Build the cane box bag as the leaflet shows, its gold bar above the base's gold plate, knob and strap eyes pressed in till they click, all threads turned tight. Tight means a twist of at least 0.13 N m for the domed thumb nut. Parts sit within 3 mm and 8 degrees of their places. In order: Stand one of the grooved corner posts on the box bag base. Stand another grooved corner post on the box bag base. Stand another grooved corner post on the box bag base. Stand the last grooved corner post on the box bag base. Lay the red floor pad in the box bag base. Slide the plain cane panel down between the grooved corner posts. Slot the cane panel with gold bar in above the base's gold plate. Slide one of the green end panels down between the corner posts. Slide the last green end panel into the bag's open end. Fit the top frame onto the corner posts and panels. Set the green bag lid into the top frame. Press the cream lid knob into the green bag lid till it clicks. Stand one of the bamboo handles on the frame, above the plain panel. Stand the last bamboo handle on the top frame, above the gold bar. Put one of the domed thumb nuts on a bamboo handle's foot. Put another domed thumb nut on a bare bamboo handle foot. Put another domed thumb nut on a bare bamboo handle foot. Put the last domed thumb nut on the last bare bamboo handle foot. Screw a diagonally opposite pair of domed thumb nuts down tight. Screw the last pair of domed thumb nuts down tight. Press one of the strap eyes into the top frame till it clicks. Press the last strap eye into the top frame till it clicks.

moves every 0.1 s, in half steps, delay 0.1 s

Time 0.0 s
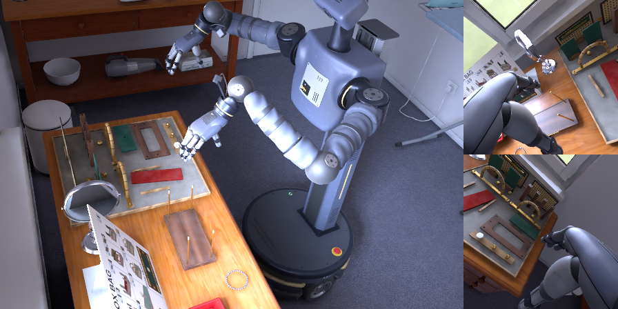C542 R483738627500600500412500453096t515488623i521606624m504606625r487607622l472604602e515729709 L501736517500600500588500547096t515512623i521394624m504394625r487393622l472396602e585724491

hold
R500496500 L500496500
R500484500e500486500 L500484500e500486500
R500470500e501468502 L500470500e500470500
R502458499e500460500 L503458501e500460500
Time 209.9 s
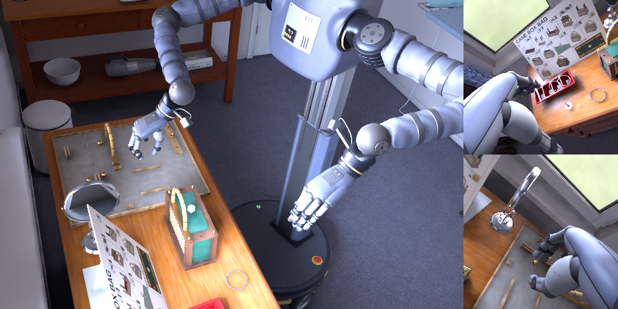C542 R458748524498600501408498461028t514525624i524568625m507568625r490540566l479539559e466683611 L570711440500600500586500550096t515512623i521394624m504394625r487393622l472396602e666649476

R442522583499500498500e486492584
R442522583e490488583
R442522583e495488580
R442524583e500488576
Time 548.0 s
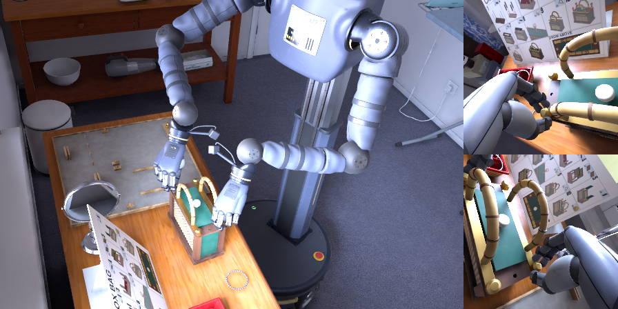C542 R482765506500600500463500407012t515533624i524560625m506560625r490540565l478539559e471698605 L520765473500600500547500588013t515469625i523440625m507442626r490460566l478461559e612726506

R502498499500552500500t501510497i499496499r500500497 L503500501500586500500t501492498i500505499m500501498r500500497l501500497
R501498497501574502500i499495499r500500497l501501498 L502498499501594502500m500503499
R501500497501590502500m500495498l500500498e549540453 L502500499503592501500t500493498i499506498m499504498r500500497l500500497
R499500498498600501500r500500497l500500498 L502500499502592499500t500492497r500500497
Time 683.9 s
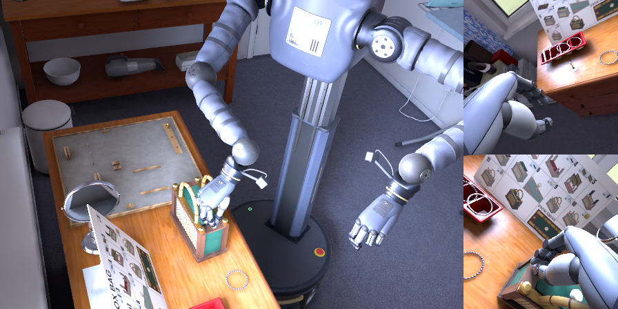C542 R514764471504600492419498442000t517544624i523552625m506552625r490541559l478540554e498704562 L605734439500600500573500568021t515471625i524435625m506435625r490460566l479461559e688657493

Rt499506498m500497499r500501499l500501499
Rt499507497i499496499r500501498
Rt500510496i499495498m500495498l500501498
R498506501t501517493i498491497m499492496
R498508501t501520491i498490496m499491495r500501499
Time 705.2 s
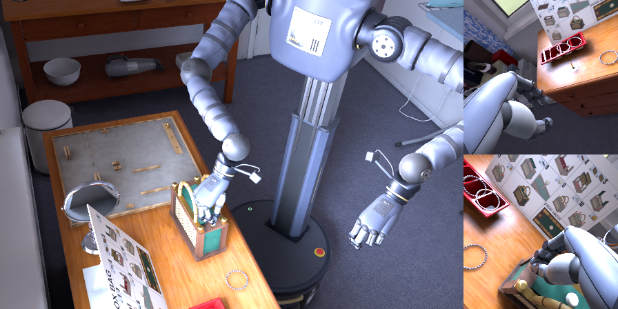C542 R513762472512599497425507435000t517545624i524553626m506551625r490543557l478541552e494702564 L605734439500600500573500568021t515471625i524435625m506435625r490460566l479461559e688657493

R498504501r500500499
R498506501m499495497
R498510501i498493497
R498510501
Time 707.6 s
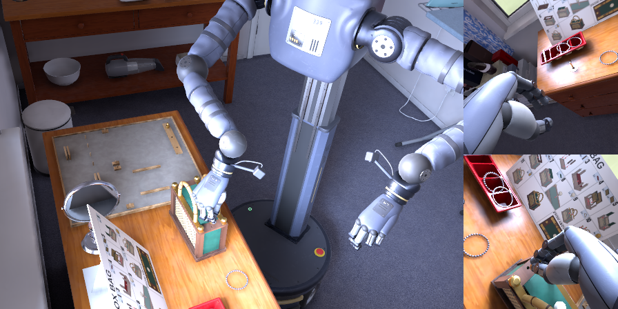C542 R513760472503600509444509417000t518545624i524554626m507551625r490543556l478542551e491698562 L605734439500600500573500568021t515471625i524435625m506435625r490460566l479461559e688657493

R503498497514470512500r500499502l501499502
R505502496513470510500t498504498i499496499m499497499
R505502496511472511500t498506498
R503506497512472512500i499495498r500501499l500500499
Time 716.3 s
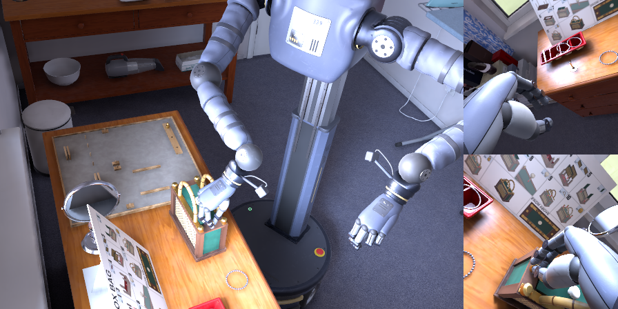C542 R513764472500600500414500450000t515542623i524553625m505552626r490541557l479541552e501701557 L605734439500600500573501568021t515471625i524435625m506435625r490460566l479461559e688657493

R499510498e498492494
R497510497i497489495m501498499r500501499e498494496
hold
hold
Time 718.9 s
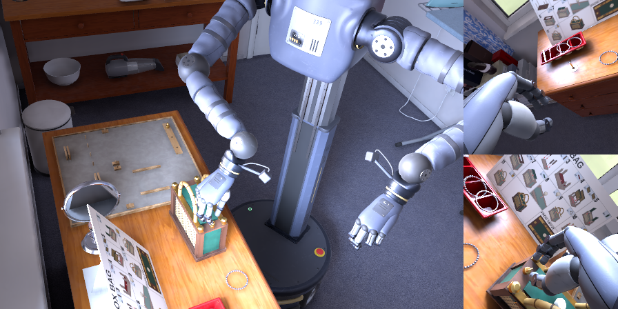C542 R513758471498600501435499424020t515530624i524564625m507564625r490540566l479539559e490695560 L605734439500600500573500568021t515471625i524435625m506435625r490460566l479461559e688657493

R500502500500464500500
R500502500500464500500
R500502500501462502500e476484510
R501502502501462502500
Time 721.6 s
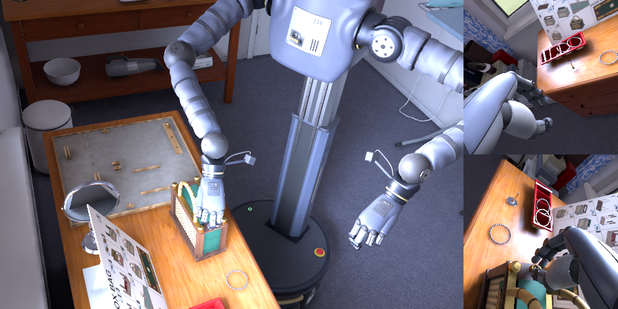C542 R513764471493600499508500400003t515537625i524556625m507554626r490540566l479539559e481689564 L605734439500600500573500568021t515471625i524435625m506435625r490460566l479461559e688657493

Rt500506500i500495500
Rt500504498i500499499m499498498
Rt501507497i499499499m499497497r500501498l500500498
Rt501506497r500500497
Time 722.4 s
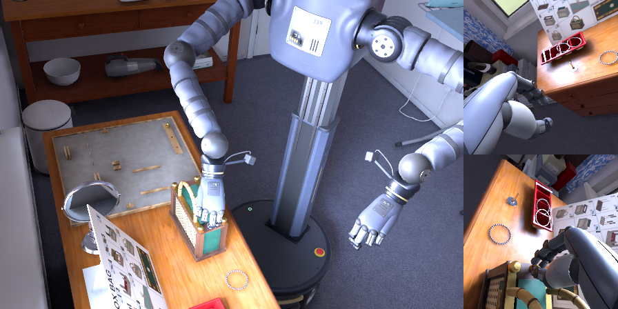C542 R513764471493600499508500400000t515539625i523554625m506553626r490540561l479540556e481689564 L605734439500600500573500568021t515471625i524435625m506435625r490460566l479461559e688657493

R500500500500508500500
R500500500499520498500
R500500500499530498500
R499500498500534500500
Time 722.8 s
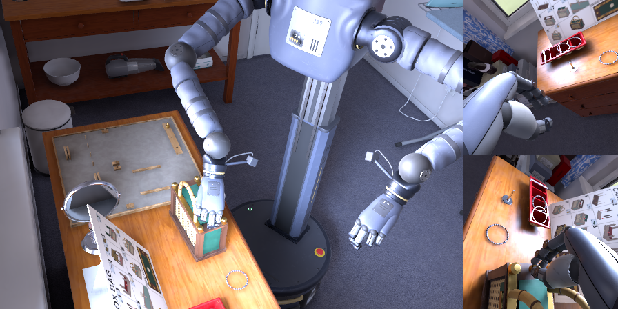C542 R513764471494600500495500400000t515539625i523554625m506553626r490541561l479540555e483692565 L605734439500600500573500568021t515471625i524435625m506435625r490460566l479461559e688657493

R499500498500534500500
R500500500500532500500
R500500500500532500500e517508488
R500500500501534502500
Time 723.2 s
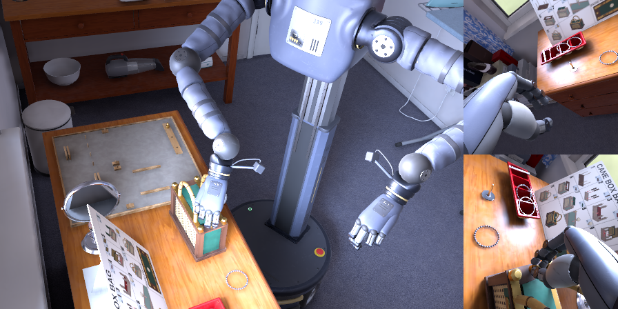C542 R513764471495600502470500404000t515539625i523554625m506553626r490541561l479540555e486695563 L605734439500600500573500568021t515471625i524435625m506435625r490460566l479461559e688657493

R499500498501534502500
R500500500500532500500
R500500500500532500500
R500502500500534500500
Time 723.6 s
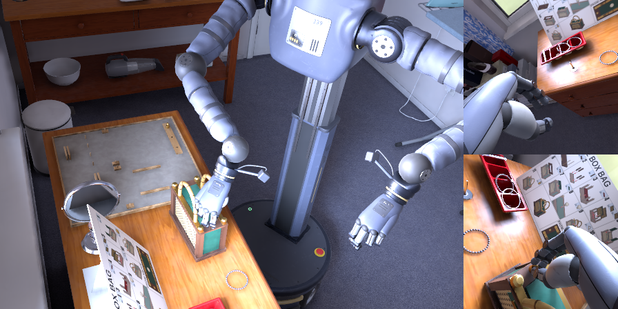C542 R513764471495600503447500415000t515539625i523554625m506553626r490541561l479540555e491697561 L605734439500600500573500568021t515471625i524435625m506435625r490460566l479461559e688657493

R500500500501532502500
R500500500500532500500
R499500498500532500500e527500482
R498500501500534500500
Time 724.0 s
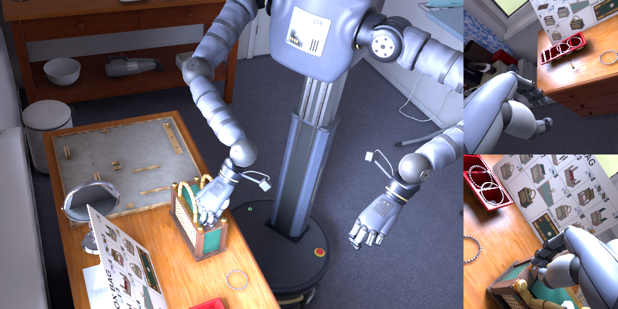C542 R513764471496600504428500431000t515539625i523554625m506553626r490541561l479540555e497698557 L605734439500600500573500568021t515471625i524435625m506435625r490460566l479461559e688657493

R500500500501534502500
R500502500501532502500t499504499
R500500500500524500500
R500500500500512500500
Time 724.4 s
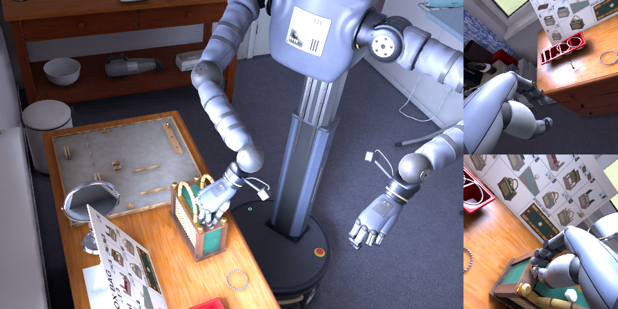C542 R513764471497600505414500449000t515539625i523554625m506554626r490541561l479540555e503698554 L605734439500600500573500568021t515471625i524435625m506435625r490460566l479461559e688657493

hold
hold
hold
hold
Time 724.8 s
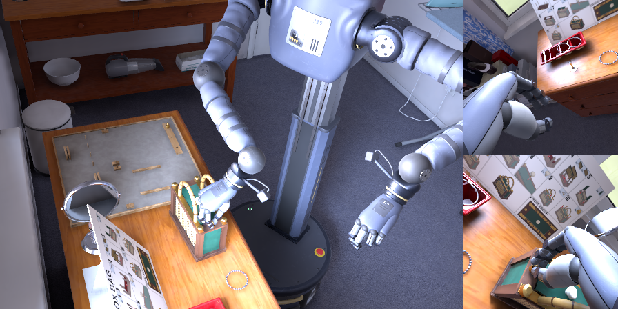C542 R513764471497600506413500450000t515539625i523554625m506554626r490541561l479540555e504698554 L605734439500600500573500568021t515471625i524435625m506435625r490460566l479461559e688657493

R497500499
hold
hold
hold
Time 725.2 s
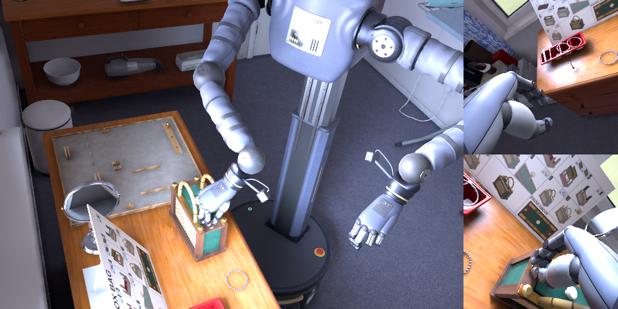C542 R513764471497600506413500450000t514539625i523553625m506554626r490541561l479540555e504698554 L605734439500600500573500568021t515471625i524435625m506435625r490460566l479461559e688657493

Rt500502499i500500499m500499499
Rt501500500i500501500m500500501
Rt500499500i500502500m500502500
Rt500497500i500503501m500503500
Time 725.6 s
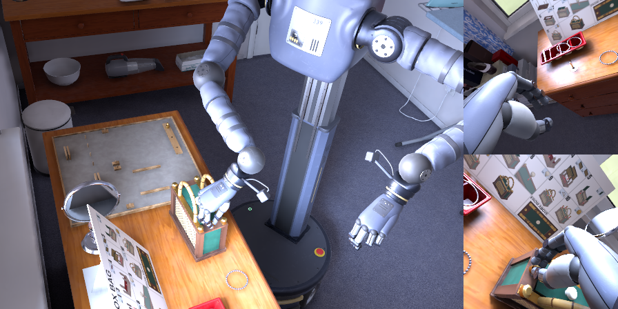C542 R513764471497600506413500450001t515538625i523554625m506554626r490541561l479540555e504698554 L605734439500600500573500568021t515471625i524435625m506435625r490460566l479461559e688657493

Rt500496500i500504501m500505500
Rt500493500i500506500m500507500r500500501l500500501
Rt500493500r500500502l500500502
Rt500497500r500500503
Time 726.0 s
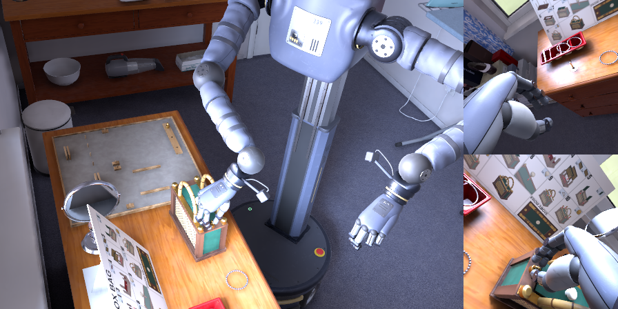C542 R513764471497600506413500450014t514532625i523560625m506561626r490541562l479540556e504698554 L605734439500600500573500568021t515471625i524435625m506435625r490460566l479461559e688657493

Rl500500502
Rr500500502
Rr500500502l500500501
Rl500499501
R502502499r500499501
R502504499500502500500r500499501
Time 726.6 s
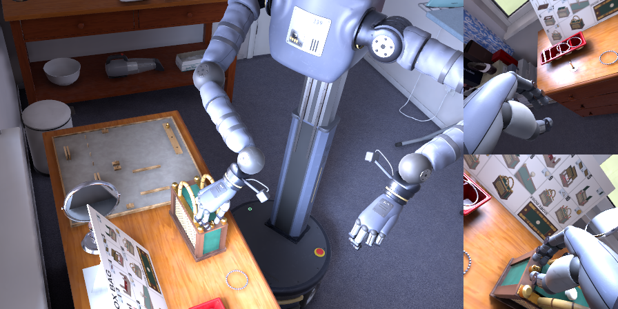C542 R513764471497600506413500450016t514531625i523561625m506562626r490541565l478539559e504698554 L605734439500600500573500568021t515471625i524435625m506435625r490460566l479461559e688657493

R501506502l501500501
R502506504500502500500
hold
R501506502m500499499
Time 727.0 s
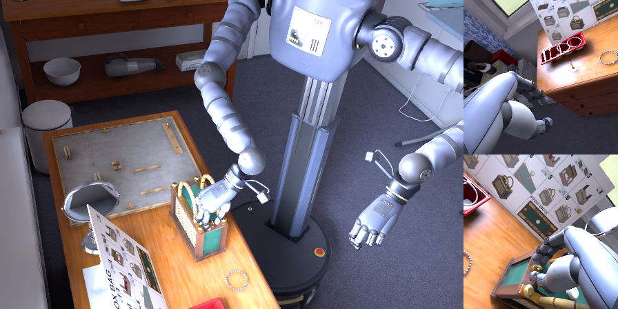C542 R513765471496600505413499451016t514531625i523561625m506562625r490540566l479539559e505699553 L605734439500600500573500568021t515471625i524435625m506435625r490460566l479461559e688657493

Rt501501500
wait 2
Rt500506499i500496500m500496500
R503506503t500506500
Rt500505500i500495500m500496500
R501502502t500499500i500495500m500496501
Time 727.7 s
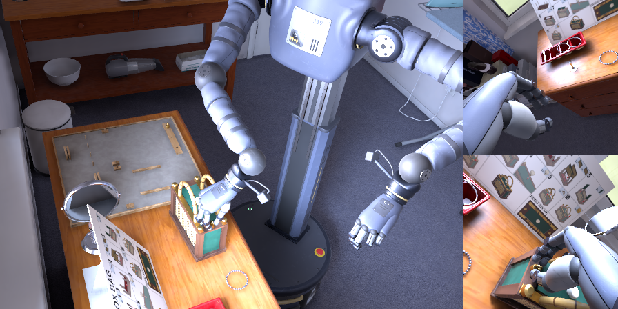C542 R513765471496600506413500451008t515536625i523558625m506559625r490540566l479539559e505699553 L605734439500600500573500568021t515471625i524435625m506435625r490460566l479461559e688657493

Rt500501499i500498500m500501500
Rt500507498i500499499m500499499r500500499
Rt501514496i499497498m500497498r500500497l500500498
R500502500t502520493i498493497m499492496
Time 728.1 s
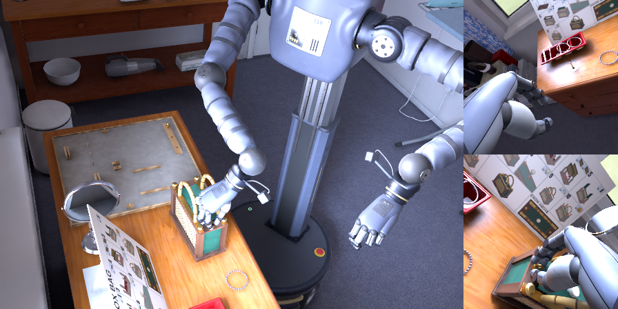C542 R513765471497600506413500451006t515536624i524557625m506558625r490540566l479539559e505699554 L605734439500600500573500568021t515471625i524435625m506435625r490460566l479461559e688657493

R498506501t502520492i498491496m499491495r500500497l500500497
R497508499t503520492i498490496m499490495r500500497
R497510499t503522491i498489496m500489495l501501498
R498512501r500500497l501501498
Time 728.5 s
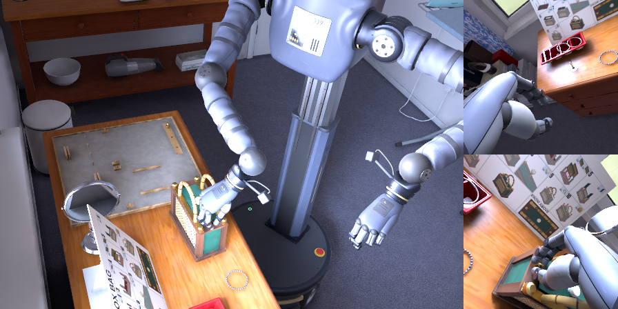C542 R514766471497600505413500451003t515538624i523556625m506558624r491540561l479540556e505699553 L605734439500600500573501568021t515471625i524435625m506435625r490460566l479461559e688657493

R498514501l500501498
R498516501i498490496r499500497l500500498
R498518501
Rr500501498l500500498
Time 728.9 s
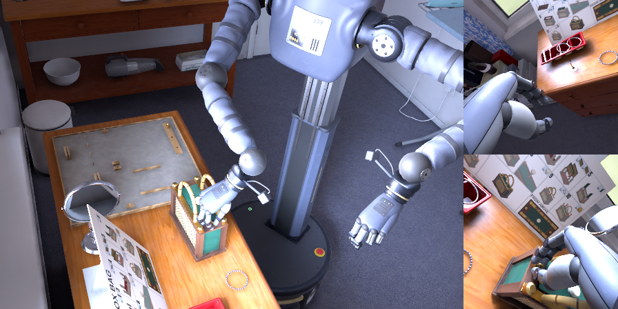C542 R514766471496600505413499451004t515538624i523556625m506558624r490540558l479541553e505699554 L605734439500600500573501568021t515471625i524435625m506435625r490460566l479461559e688657493

hold
hold
R498520501r499501499l500501499
hold
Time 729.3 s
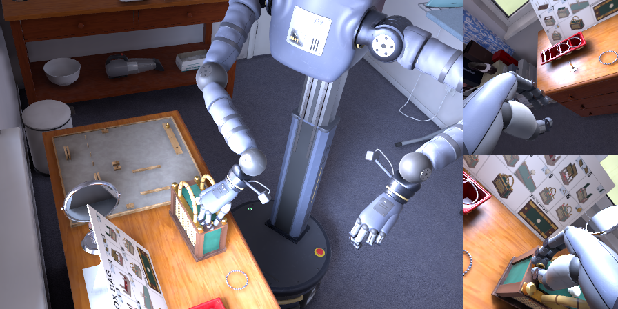C542 R514766471496600505413499451004t515538624i523555625m506558624r490541557l479541552e506699553 L605734439500600500573501568021t515471625i524435625m506435625r490460566l479461559e688657493

R498522501
R497524499t503523490m499490495r500502499
hold
hold
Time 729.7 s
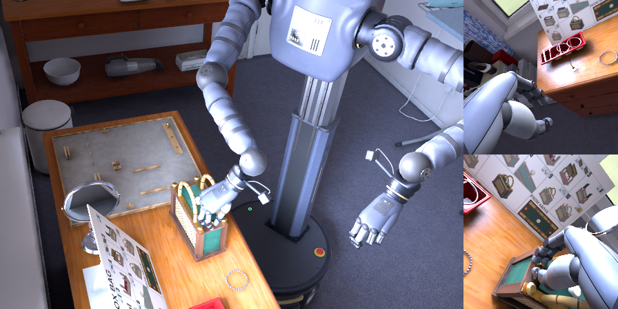C542 R514766471496600505413498451003t515538624i523555625m506557624r490542556l478542551e506699553 L605734440499600499573501568021t515471625i524435625m506435625r490460566l479461559e688657493

hold
R496524502
R496526502
hold
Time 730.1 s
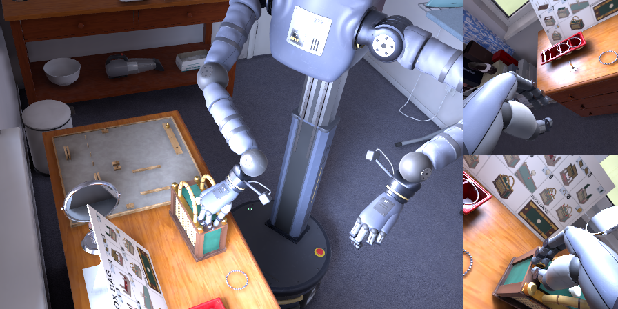C542 R514766471495600505413498451003t515539624i523555625m505558624r490543556l478542551e506699553 L606734440499600499573501568021t515471625i524435625m506435625r490460566l479461559e688657493

R496528502
hold
hold
R496514502t501512496i499495498m500495498
R496504502t500499500i500499500m500501500
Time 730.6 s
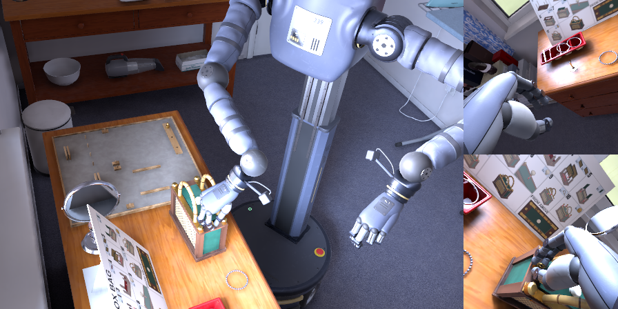C542 R514766471495600504413498451003t515538624i523555625m505558624r490543556l478542551e506700553 L606734440499600499573501568021t515471625i524435625m506435625r490460566l479461559e688657493

R496502500t500498500i500501500m500501500
R496500502501502497500t500497500i500503500m500503500
R496486502t500497500i500504500m500505501e490490498
R496472502499500498500t500494500i500507500m500508501r500499502l500499501e481484497
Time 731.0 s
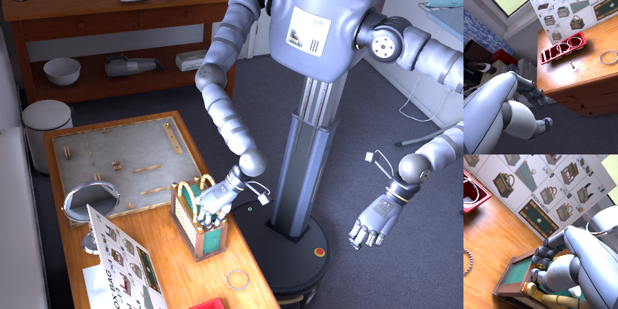C542 R514766471497600506412500452008t515535624i524558625m505559624r490543556l478542551e505699553 L605734439500600500573500568021t515471625i524435625m506435625r490460566l479461559e688657493

R496458500494502496500i500506500m501506501r500497503l500500503e468480503
R494456501489504494500m501502500r500498506l500499503e465484509
R498472501491502495500m501500500r500499504l501498506
R500490500
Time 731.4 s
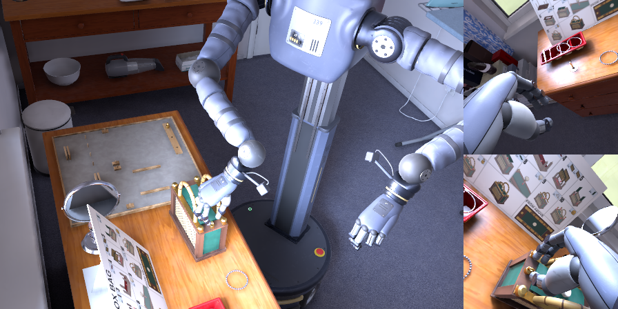C542 R513757471500600500412500453020t515530624i524564625m506565624r490540560l478541554e498696555 L605734439500600500573500568021t515471625i524435625m506435625r490460566l479461559e688657493

Rm500500501r500500502l500500503
R500500500r500500502l500500502
R498496501r500500502
R496472506r500500502
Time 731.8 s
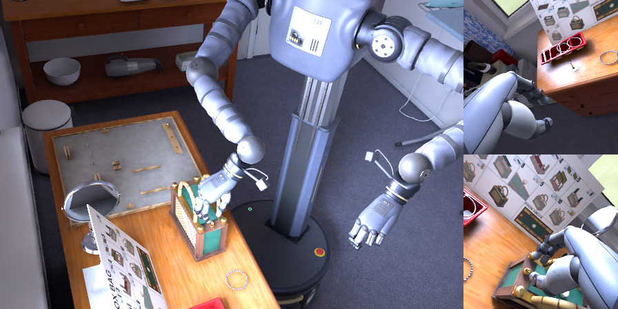C542 R513757471500600500412500453020t515529624i524564625m506565625r490540563l478539559e498696555 L605734439500600500573500568021t515471625i524435625m506435625r490460566l479461559e688657493

R494444518r500500502
R487428540r500500502
R478430566
R472448586502502499500e430490554
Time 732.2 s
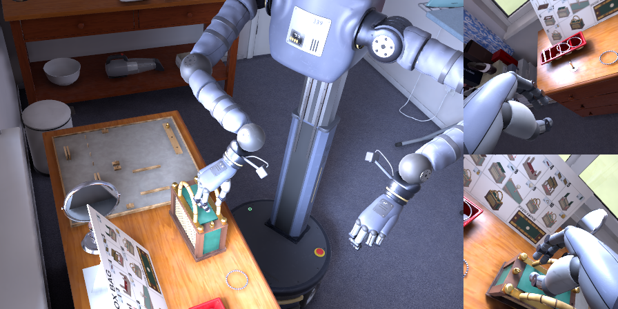C542 R511744477500600499412500453020t515529624i524564625m506565625r490540566l478539559e488693560 L605734439500600500573500568021t515471625i524435625m506435625r490460566l479461559e688657493

R468468598e432496564
R467486606502502499500e437504577
R466500608e445506585
R466508608502502499500e449506589
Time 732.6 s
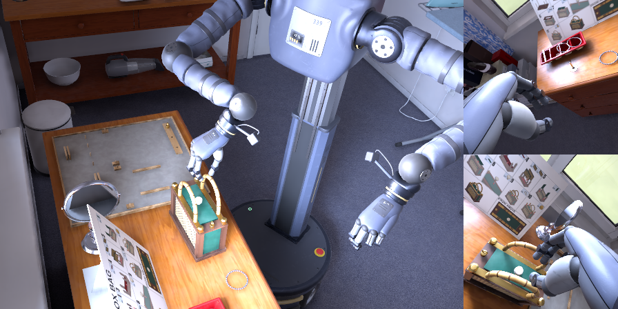C542 R504738499500600499411500454020t515529624i524564625m506565625r490540566l478539559e475693576 L605734439500600500573500568021t515471625i524435625m506435625r490460566l479461559e688657493

R465514606e455504593
R465520606503504501500e460500595
R467522606e466496599
R466526604e470490602
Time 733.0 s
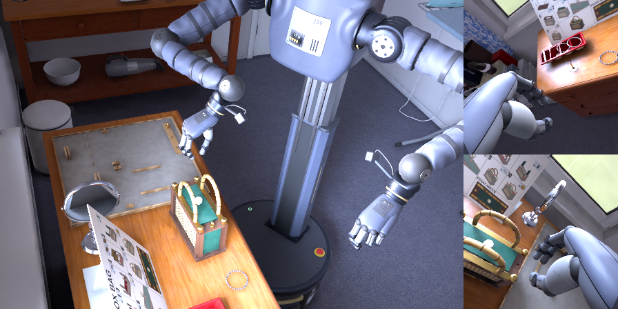C542 R497741522500600500410500456020t515529624i524564625m506565625r490540566l478539559e466693598 L605734439500600500573500568021t515471625i524435625m506435625r490460566l479461559e688657493

R466528604500502500500e476484606
R468528603e483480607
R468530603502502499500e487472608
R467534601502504499500e493466605
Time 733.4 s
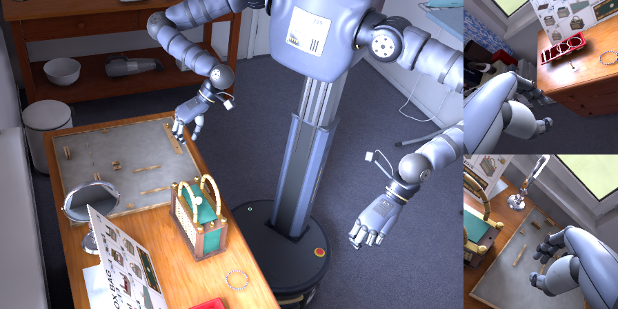C542 R489747544500600500410500457020t515529624i524564625m506565625r490540566l478539559e462689621 L605734439500600500573500568021t515471625i524435625m506435625r490460566l479461559e688657493

R467534601e499458600
R469536600500502500500
R468538598500502500500
R468540598500502500500
